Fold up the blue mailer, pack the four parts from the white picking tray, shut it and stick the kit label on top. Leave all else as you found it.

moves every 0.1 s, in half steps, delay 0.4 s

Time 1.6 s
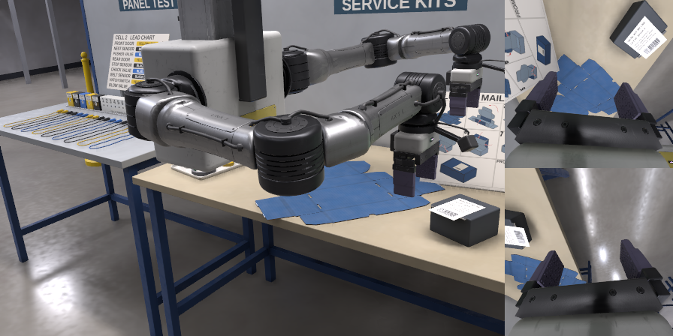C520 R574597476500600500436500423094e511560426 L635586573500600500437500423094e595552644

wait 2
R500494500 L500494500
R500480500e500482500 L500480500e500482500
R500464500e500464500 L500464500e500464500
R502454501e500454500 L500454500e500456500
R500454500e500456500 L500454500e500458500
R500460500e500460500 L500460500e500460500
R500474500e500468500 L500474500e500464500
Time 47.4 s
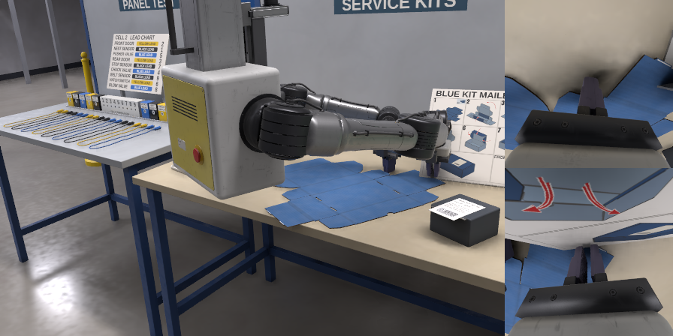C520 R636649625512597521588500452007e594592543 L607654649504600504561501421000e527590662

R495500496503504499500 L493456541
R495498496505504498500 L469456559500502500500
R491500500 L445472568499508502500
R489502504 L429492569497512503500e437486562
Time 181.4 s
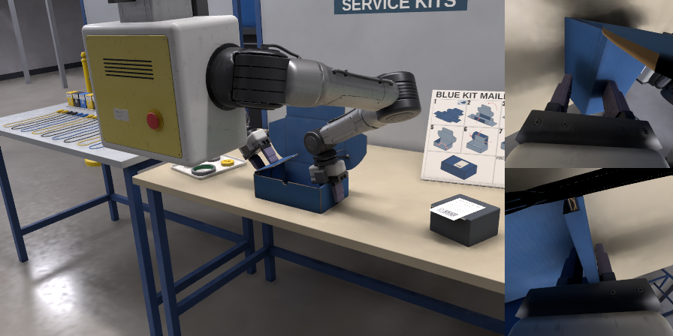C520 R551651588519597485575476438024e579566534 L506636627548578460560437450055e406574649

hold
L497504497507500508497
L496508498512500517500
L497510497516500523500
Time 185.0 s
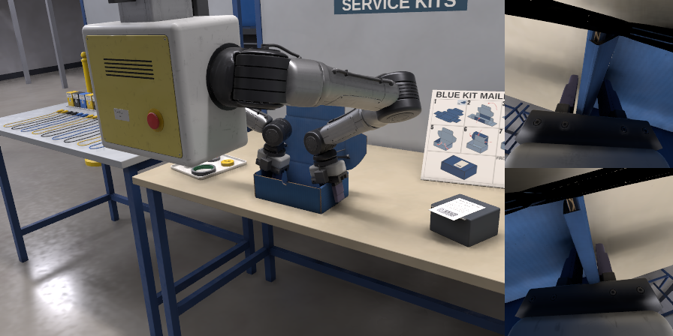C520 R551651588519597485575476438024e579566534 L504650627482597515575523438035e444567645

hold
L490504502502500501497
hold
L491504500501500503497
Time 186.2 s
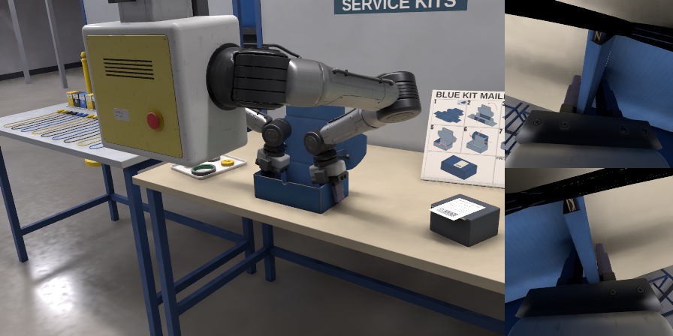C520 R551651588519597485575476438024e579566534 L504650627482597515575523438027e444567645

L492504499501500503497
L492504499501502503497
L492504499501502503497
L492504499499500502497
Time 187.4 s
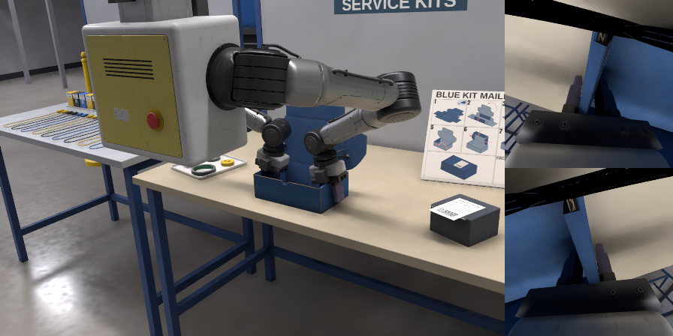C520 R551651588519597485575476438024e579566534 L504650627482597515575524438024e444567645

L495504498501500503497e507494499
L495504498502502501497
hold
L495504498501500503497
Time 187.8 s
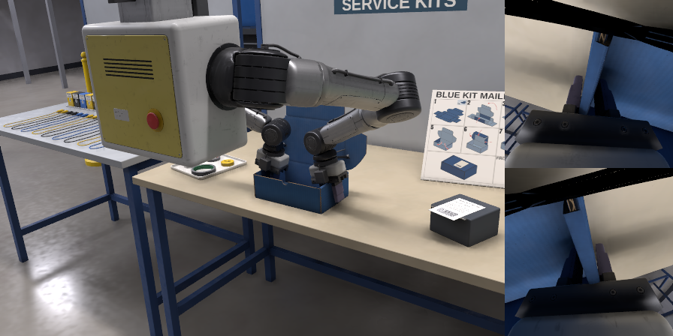C520 R551651588519597485575476438024e579566534 L504650627483597515575523438023e444567645

hold
L495504496500502500497
hold
L495504496501500503497
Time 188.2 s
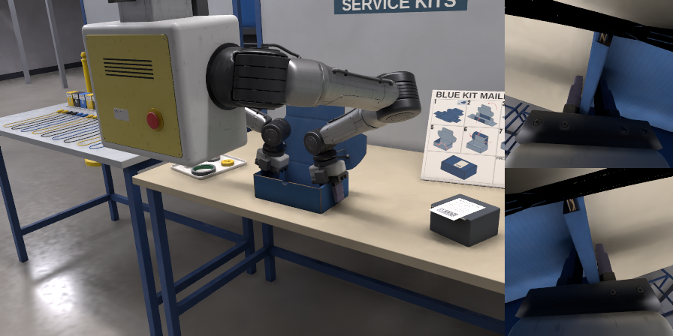C520 R551651588519597485575476438024e579566534 L504650627482597515575523438022e444567645

R495516491 L494510495
R495514491 L493518492501502503497
R495512491 L491524491
L490532489
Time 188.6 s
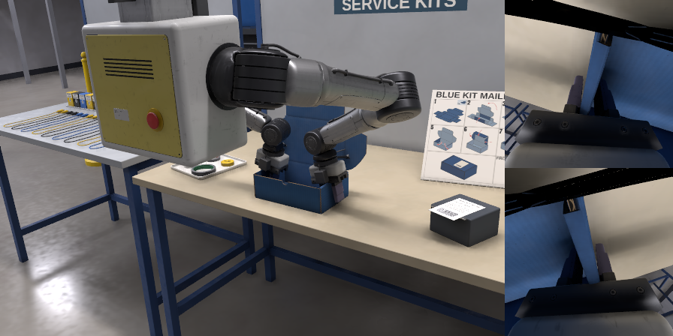C520 R551651588519597485575476438024e579566534 L504650627483597515575523438021e444567645

L490536489
L489538486
L489538486
L489536486498502499510
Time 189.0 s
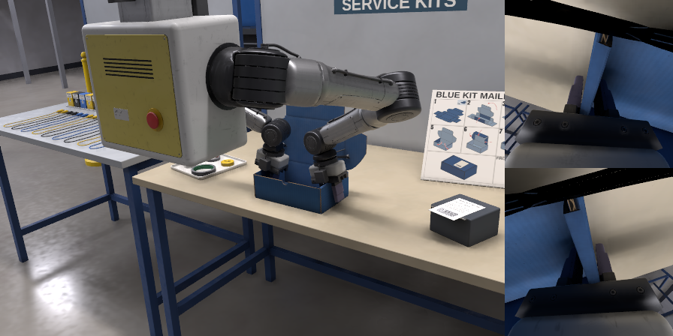C520 R551651588519597485575476438024e579566534 L504650627482597515575523438021e444567645

L489536486498502499504
hold
hold
hold
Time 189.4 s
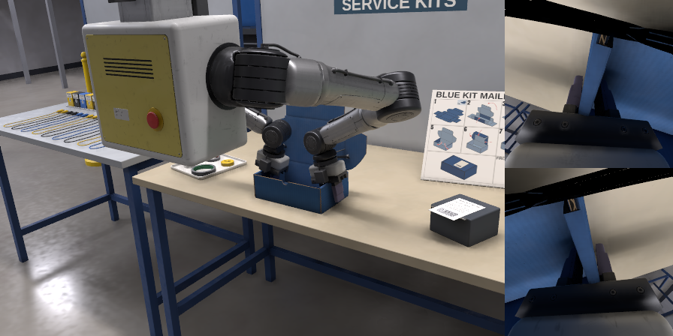C520 R551651588519597485575476438024e579566534 L504651627481597516575525439022e445568645

L488532488
hold
hold
R496508494500500500507 L489520491502500501505
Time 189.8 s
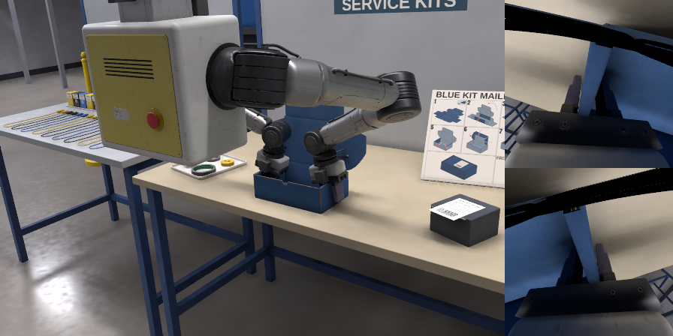C520 R551651588519597485575476438024e579566534 L504651627482597515575524439026e445568645

R498504495500500500512 L492508494502500501510
R497500497 L493500497
R498498499 L496492498498502499500
R498492505505500509500 L504488500494502493500
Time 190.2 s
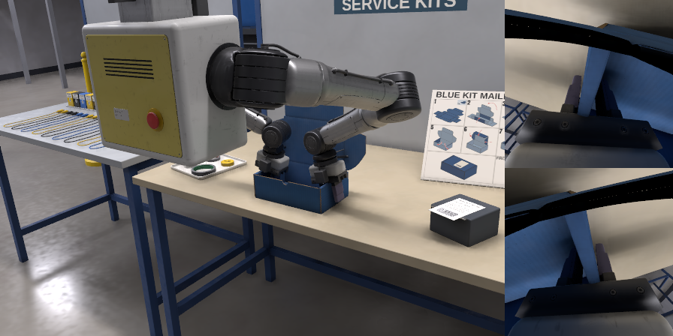C520 R551651588519597485575476438024e579566534 L504651627482597515575523438026e444568645

R494486513512500517500 L513482501490500484500
R496472514516500518500 L516474498485500480500
R497458512516500518500e522478470 L514460498485500480500e469480515
R499440506513500515500e524464471 L506442501489500486500e470466517
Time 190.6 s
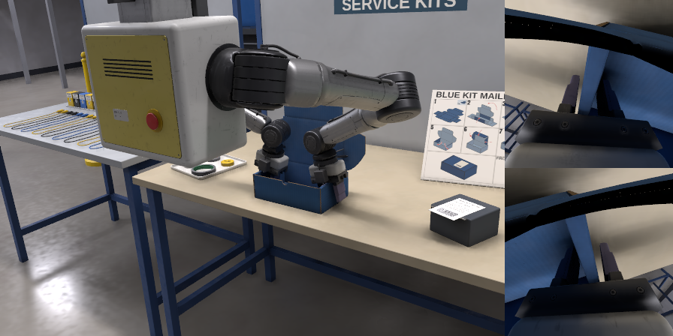C520 R551651588519597485575475438036e579566534 L503651627481597515575524438036e444567645

R502426501508498510500 L498428504492500490503e468460518
R503428493506488507500 L482428516494500493500
R503442484502476505500 L467438529495500496510
R503462479501470503500 L448464547
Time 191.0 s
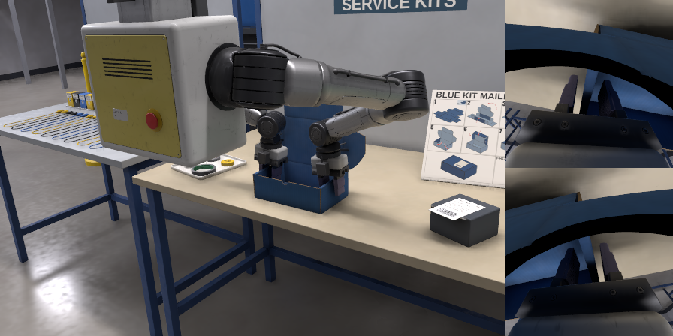C520 R550645590507600495577491437036e583563529 L506644626494600505577508436036e438565648

R505476480499466502500 L433488562498500499508
R504484476499460502500 L426500567
R505484474500454500500 L425500569500500500507e424486503
R508484468500448500500 L428498568e428482500
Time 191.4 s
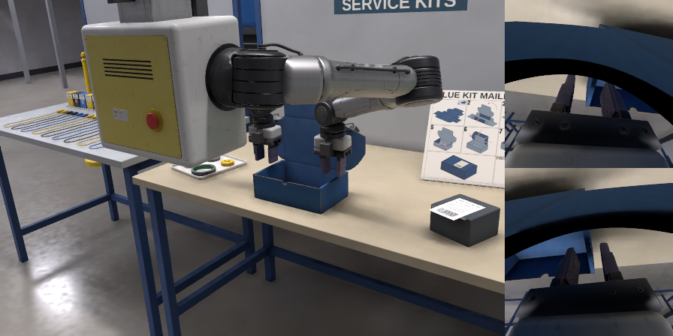C520 R551630589501600500583499444036e588554522 L502629630500600501577500436046e428556652

R507484466500444500503 L428498568500500500507e429486497
R507482466500442500500 L426498567
R507480466500442500500e511472470 L426498567501500503508
R507482466498442499500 L428498568e443492490
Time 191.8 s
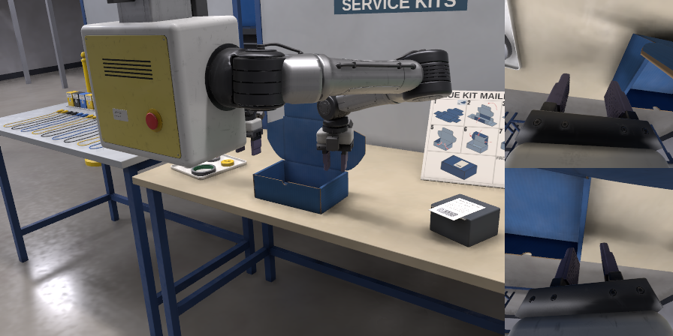C520 R552625584500600500596500471036e590551517 L487627644501600500577499436061e410553654

R508480464498442499500 L428498568500500500507e442486487
R507480466500442500500 L427496570
R507484466500442500500 L426500567500498500507
R506484468500444500500 L428498566
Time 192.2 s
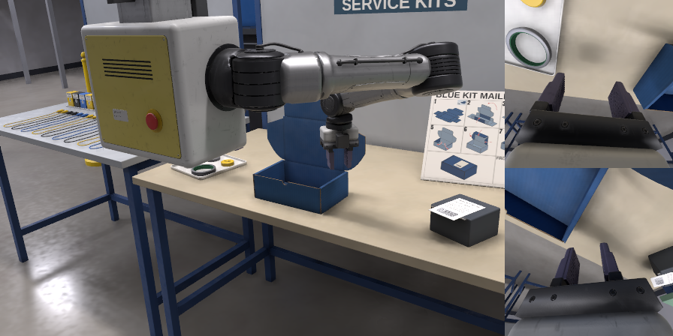C520 R553621576500600501599500514036e593546510 L471627659500600500577500436077e395551652

R506484472500452500500 L434498564500500500503
R505488480500466500500 L447498550
R502494486498478499500 L463498534
R501498494 L482500516
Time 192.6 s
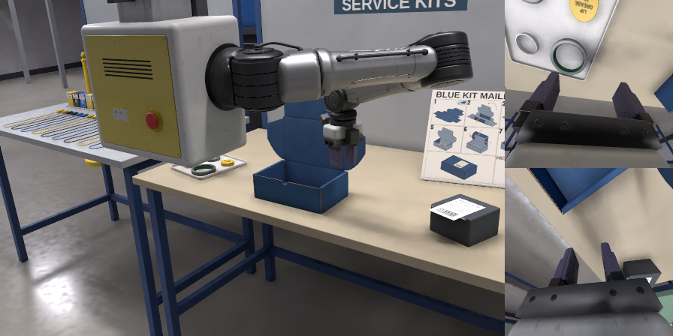C520 R555616568500600500583500556039e595541503 L455626674500600500577499436091e383549649

R501500498500498500500
hold
R500500500
hold
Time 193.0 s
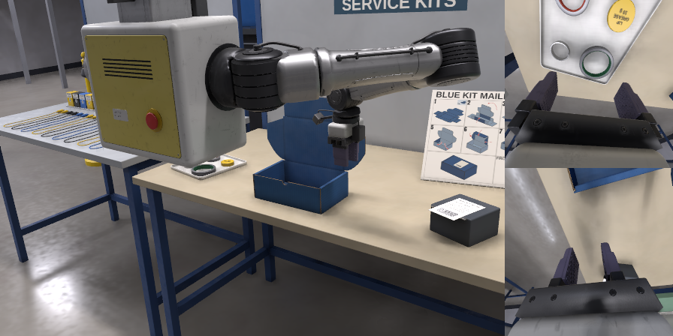C520 R556614564500600500565500576039e595540498 L443625685501600499577499436094e377549647

hold
R501500503 L502500501
R500500504 L505498502
hold
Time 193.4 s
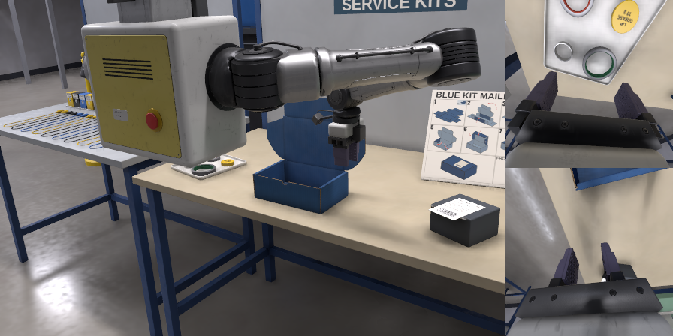C520 R556614563500600500564500577039e595539498 L442625686500600500577499436094e377549647

hold
hold
L502514514500488500497e518500508
L510530531500474500491
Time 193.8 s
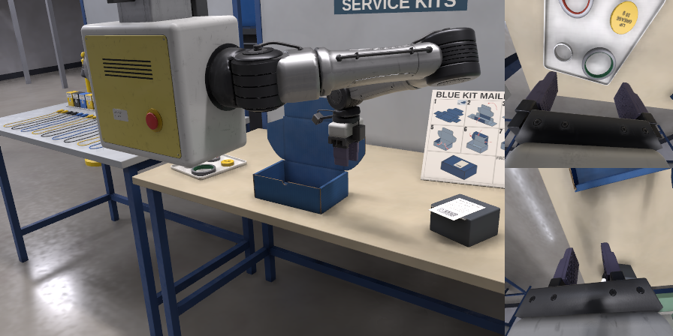C520 R556614564500600500564500577039e595539498 L443625686500600500577499436094e377549647

L519544550502456501500
L526558564502442501484
L529568572500436500500
L527572571500436500495
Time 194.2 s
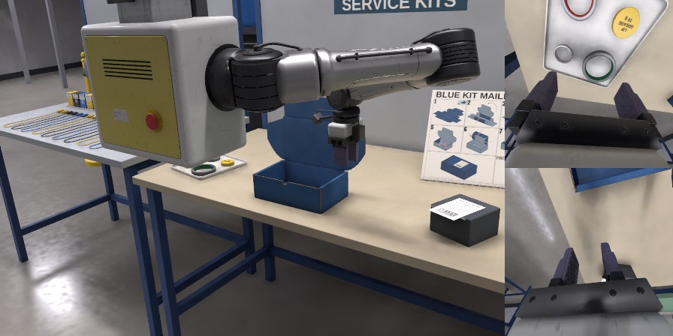C520 R556614564500600500564500577039e595540498 L443627689500600500581500441094e379549648

L522568558500448500500
L517562541502462501500
L508550521502480501500
L501536507503494499479
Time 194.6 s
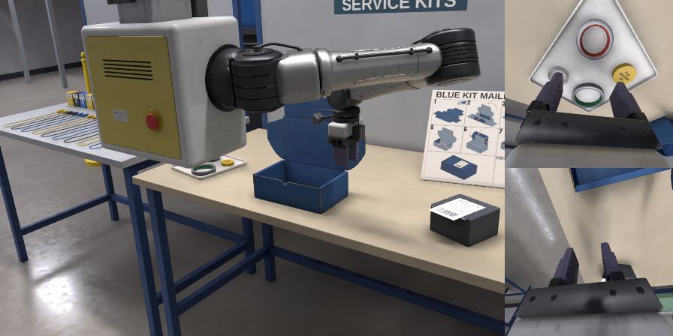C520 R556614564500600500564500577039e595540498 L449640703500600499598500481075e393556651

L497518501
L500506500
L500502500500500500500
hold
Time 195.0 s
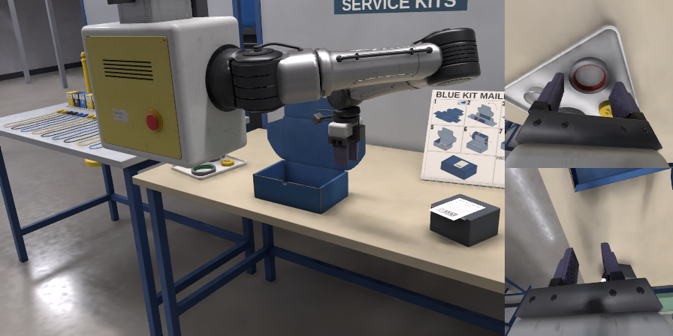C520 R556613564500600500564500577039e595540498 L452652710500600499600500504070e410568651

hold
L500476500500500500504e491478505
L500448500
L503418499
L505404489
L520412461
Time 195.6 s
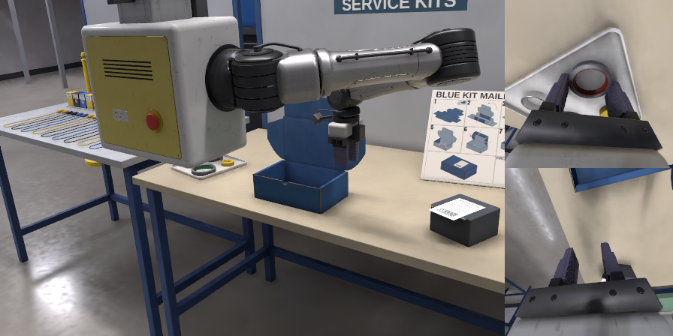C520 R556614564500600500564500577039e595540498 L451654710500600500600500504061e410569650

L538436430e462450502
L551466407
L555490398
L555502393
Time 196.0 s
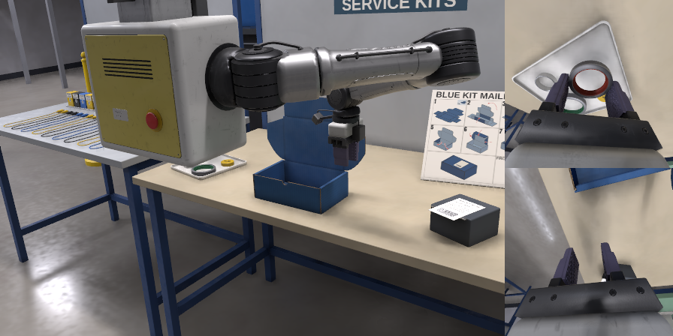C520 R556614564500600500564500577039e595539498 L452638709500600501600500505061e403559652

L556502391e512494503
L557500392
L559500393
L561502394498504499500
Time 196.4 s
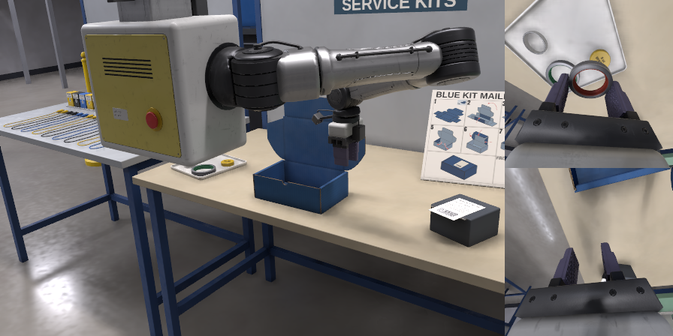C520 R556614564500600500564500577039e595539498 L462629691500600501600500505061e396551653

L564504397500508500500e555504505
L570502404499516502500e568502504
L575502411499526502500e581504501
L576502424498532499500
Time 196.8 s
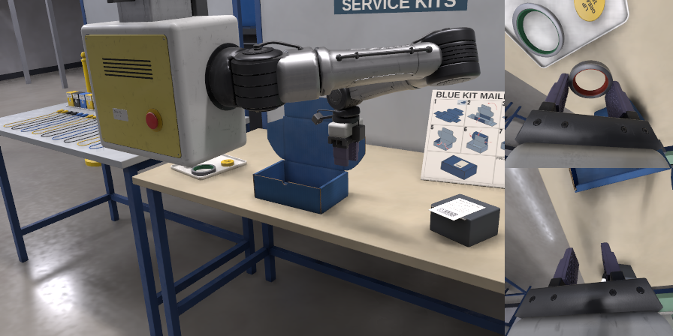C520 R556614564500600500564500577039e595539498 L474629667500600500600500505061e400551653

L574502437499536497500
L579502441500542500500
L587502438500546500500
L592504436500548500500e601506475
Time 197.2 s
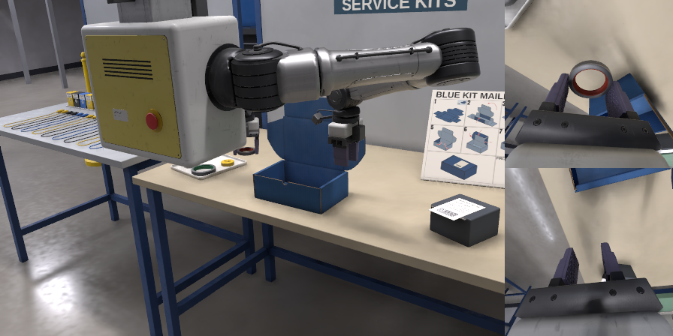C520 R556614564500600500564500577039e595539498 L489630646499600500600501492061e414552654

L587504438500548500500e596500471
L567502453501538498500
L542500471501524498500
L519500487500512500500
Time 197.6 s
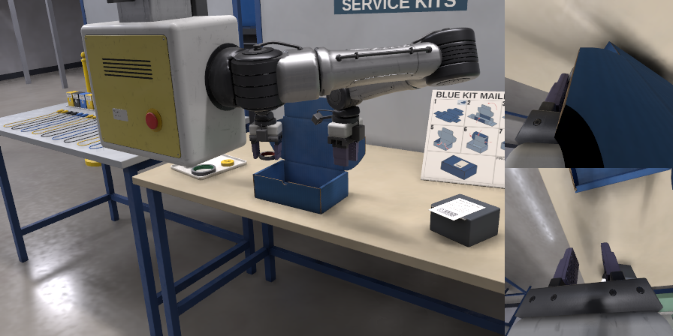C520 R556614564500600500564500577039e595539498 L507630632500600500593500462061e433555651

L506500496
hold
hold
L498520499
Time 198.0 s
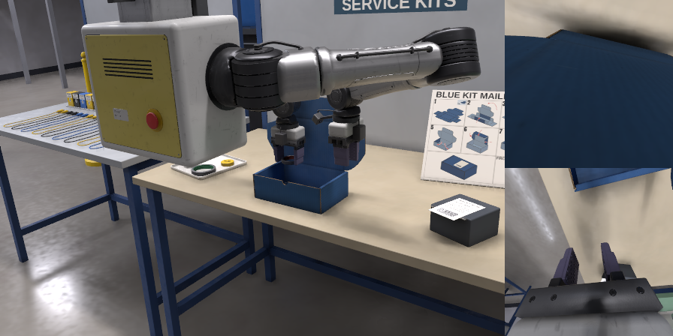C520 R556614564500600500564500577039e595539498 L522631622500600500578500438061e449555646

L498544499
L498568499
L500580500
L500572500
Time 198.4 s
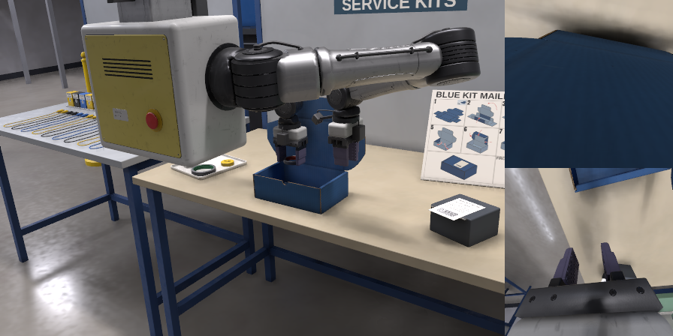C520 R556614564500600500564500577039e595539498 L522631621500600500577500436061e450555645

L500554500e508528488
L499538502e506516492
L499526502500500500510
L500514500500500500508
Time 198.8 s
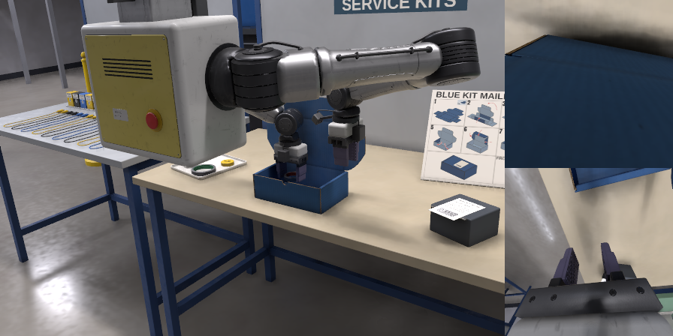C520 R556614564500600500564500577039e595539498 L522646621500600500577500436061e451564643

hold
hold
hold
hold
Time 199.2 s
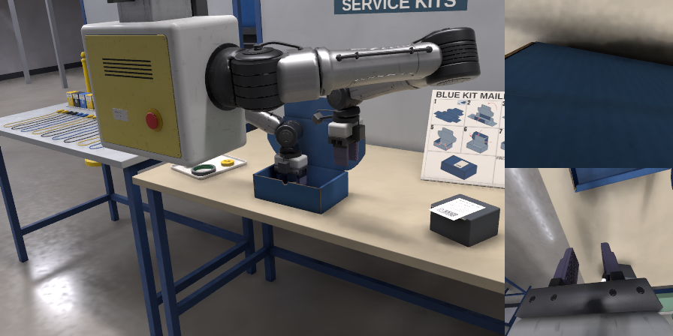C520 R556614564500600500564500577039e595539498 L522654621500600500577500436061e453569641

L500494500
L500474500
L500450500
L501422503
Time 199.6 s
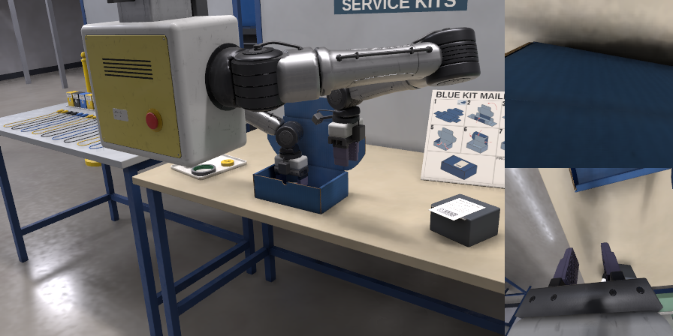C520 R556614564500600500564500577039e595539498 L522654621500600500577500436069e453569640

L498404505e486440522
L481404513e468436527
L459422528e449446530
L431458546e422466533
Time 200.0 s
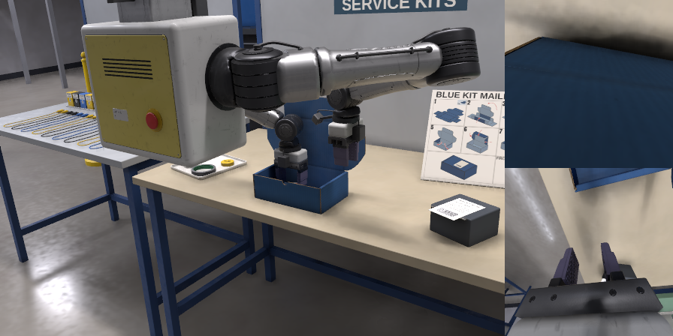C520 R556614564500600500564500577039e595539498 L522646621500600500577500436069e452566642

L411490561e407480531
L402502568
L403504570
L409504575
